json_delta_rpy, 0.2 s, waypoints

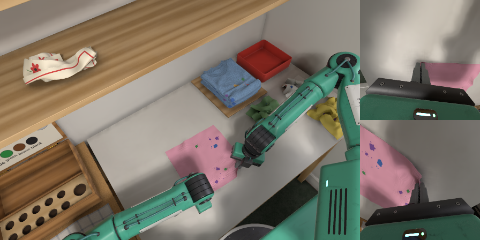R 401 -91 20, 13 17 -98, -72 -66 -21, 3. L 383 122 21, 17 -6 -98, 98 -9 17, 2. Base. Camera 134 279 938, 52 -26 -81, -53 -84 -7

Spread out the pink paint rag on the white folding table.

{"right": {"position": {"x": -0.7, "y": -0.5, "z": -0.2}, "rotation": {"roll": -0.2, "pitch": 0.5, "yaw": 0.0}, "grip": 0.00}, "left": {"position": {"x": -0.6, "y": 0.1, "z": 0.4}, "rotation": {"roll": 0.1, "pitch": 0.4, "yaw": 0.0}, "grip": 0.00}, "base": {"forward": 0.1, "left": 0.1, "turn_left": 0.0}}
